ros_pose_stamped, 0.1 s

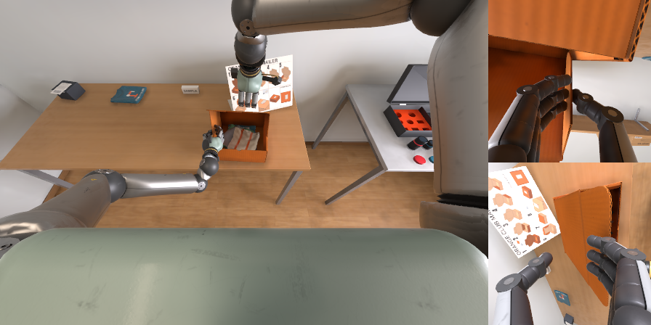R 646 -19 1217, 43 -2 -90, -89 14 -43, 51, tips 0 -35 145, 23 33 147, 0 33 146, -23 33 147. L 658 149 994, 98 3 -22, -5 100 -7, 0, tips 0 9 144, 23 -7 145, 0 -8 146, -23 -8 146. Base. Head 0 60. Camera 122 2 1621, 49 0 -87, 0 -100 0
right_pose: {position: {x: 0.6464, y: -0.0186, z: 1.2172}, orientation: {x: -0.637, y: 0.739, z: -0.153, w: 0.160}}
right_gripper: {position: 0.0506}
right_thumb: {thumb_x: 0.0000, thumb_y: -0.0349, thumb_z: 0.1447}
right_index: {index_x: 0.0230, index_y: 0.0333, index_z: 0.1467}
right_middle: {middle_x: 0.0000, middle_y: 0.0334, middle_z: 0.1465}
right_ring: {ring_x: -0.0230, ring_y: 0.0331, ring_z: 0.1466}
left_pose: {position: {x: 0.6578, y: 0.1489, z: 0.9940}, orientation: {x: -0.042, y: 0.779, z: -0.013, w: 0.625}}
left_gripper: {position: 0.0000}
left_thumb: {thumb_x: 0.0000, thumb_y: 0.0085, thumb_z: 0.1437}
left_index: {index_x: 0.0230, index_y: -0.0067, index_z: 0.1454}
left_middle: {middle_x: 0.0000, middle_y: -0.0077, middle_z: 0.1458}
left_ring: {ring_x: -0.0230, ring_y: -0.0083, ring_z: 0.1458}
base: {forward: 0.0000, left: 0.0000, turn_left: 0.000}
head: {pan: 0.001, tilt: 1.051}

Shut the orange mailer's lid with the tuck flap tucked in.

right_pose: {position: {x: 0.6537, y: 0.0012, z: 1.2051}, orientation: {x: -0.667, y: 0.715, z: -0.152, w: 0.143}}
right_gripper: {position: 0.0528}
right_thumb: {thumb_x: 0.0000, thumb_y: -0.0365, thumb_z: 0.1447}
right_index: {index_x: 0.0230, index_y: 0.0349, index_z: 0.1468}
right_middle: {middle_x: 0.0000, middle_y: 0.0342, middle_z: 0.1465}
right_ring: {ring_x: -0.0230, ring_y: 0.0346, ring_z: 0.1467}
left_pose: {position: {x: 0.6580, y: 0.1493, z: 0.9938}, orientation: {x: -0.043, y: 0.779, z: -0.013, w: 0.625}}
left_thumb: {thumb_x: 0.0000, thumb_y: -0.0023, thumb_z: 0.1382}
left_index: {index_x: 0.0230, index_y: -0.0038, index_z: 0.1445}
left_middle: {middle_x: 0.0000, middle_y: -0.0016, middle_z: 0.1429}
left_ring: {ring_x: -0.0230, ring_y: 0.0006, ring_z: 0.1419}
